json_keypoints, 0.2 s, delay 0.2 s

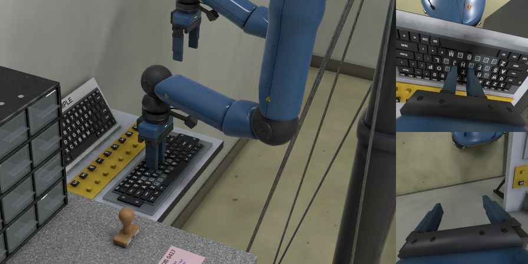R 511 -260 146, 0 0 -100, 0 100 0, 94. L 395 143 30, 0 0 -100, 0 100 0, 25. Base. Camera -233 1360 952, 33 -79 -52, -91 -42 5
{"right": {"points": [511.0, -259.6, 266.2, 511.0, -316.6, 146.2, 511.0, -202.6, 146.2]}, "left": {"points": [395.2, 144.0, 149.9, 395.4, 165.8, 29.8, 395.5, 121.0, 30.0]}, "base": [0.0, 0.0, 0.000]}

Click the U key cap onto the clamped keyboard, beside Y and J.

{"right": {"points": [511.2, -259.7, 266.1, 511.1, -316.7, 146.1, 511.1, -202.7, 146.1]}, "left": {"points": [395.3, 143.7, 144.6, 395.5, 165.8, 24.6, 395.6, 121.0, 24.7]}, "base": [-0.1, 0.0, 0.000]}
